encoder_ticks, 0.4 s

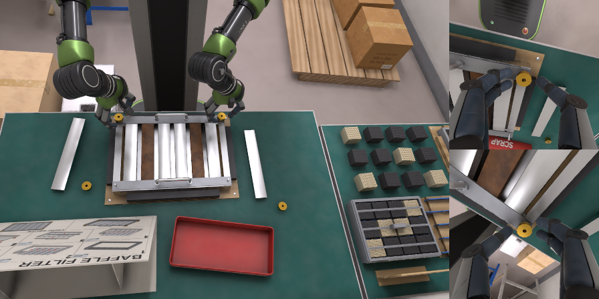R joints -5 -19 94 31 -101 51, 266 -150 61, 0 0 -100, 69 -73 0, 38, tips 0 -28 146, 12 28 147, -12 27 147. L joints -34 -20 95 -29 -102 -48, 264 159 60, 0 -2 -100, -13 99 -2, 38, tips 0 28 145, 12 -27 147, -12 -27 147. Torso joints 840. Base. Camera 787 3 877, -44 16 -88, 9 99 14
1992,1831,3119,2398,900,2623,38,0,-28,146,12,28,147,-12,27,147,1663,1824,3125,1718,893,1503,38,0,28,145,12,-27,147,-12,-27,147,840,0,0,2048

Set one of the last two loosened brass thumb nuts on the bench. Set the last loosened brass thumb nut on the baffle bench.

2040,1722,3187,2538,1310,3075,30,0,-23,146,12,23,147,-12,22,147,1608,1719,3189,1568,1288,1043,31,0,23,145,12,-22,147,-12,-22,147,840,0,0,2048
